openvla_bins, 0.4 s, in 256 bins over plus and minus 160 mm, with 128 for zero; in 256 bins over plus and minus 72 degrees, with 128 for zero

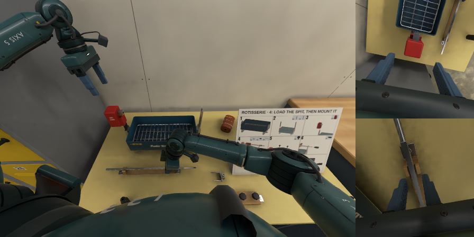R -44 219 576, -22 71 67, 2 69 -72, 28. L -289 -120 475, 14 71 69, 2 69 -72, 72. Base. Head 18 44. Camera 591, 0 -72 -69

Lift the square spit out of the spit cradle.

128 130 129 129 128 128 0 128 128 128 128 128 128 167 128 128 128 128 128
